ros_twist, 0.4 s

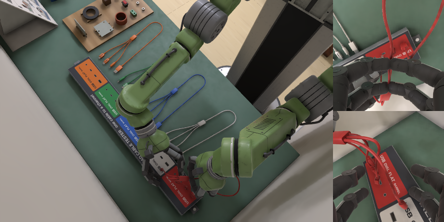R 630 -42 76, 29 76 -58, 77 -54 -33, 62, tips 18 -39 147, 18 39 147, -18 39 147, -18 -39 147. L 599 30 139, 13 -12 -98, 69 72 0, 0, tips 18 7 132, 18 -4 132, -18 -6 132, -18 7 133. Base. Camera 782 -5 980, -32 -17 -93, -61 79 6

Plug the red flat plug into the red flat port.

right_twist: {linear: {x: -0.013, y: 0.008, z: 0.008}, angular: {x: -0.02, y: -0.09, z: 0.06}}
right_gripper: {position: 0.063}
right_thumb: {thumb_x: 0.000, thumb_y: 0.000, thumb_z: 0.000}
right_index: {index_x: 0.000, index_y: 0.000, index_z: 0.000}
right_middle: {middle_x: 0.000, middle_y: 0.000, middle_z: 0.000}
right_ring: {ring_x: 0.000, ring_y: 0.000, ring_z: 0.000}
left_twist: {linear: {x: 0.000, y: 0.000, z: 0.000}, angular: {x: 0.00, y: 0.00, z: 0.00}}
left_gripper: {position: 0.000}
left_thumb: {thumb_x: 0.000, thumb_y: 0.000, thumb_z: 0.000}
left_index: {index_x: 0.000, index_y: 0.000, index_z: 0.000}
left_middle: {middle_x: 0.000, middle_y: 0.000, middle_z: 0.000}
left_ring: {ring_x: 0.000, ring_y: 0.000, ring_z: 0.000}
cmd_vel: {linear: {x: 0.000, y: 0.000}, angular: {z: 0.000}}
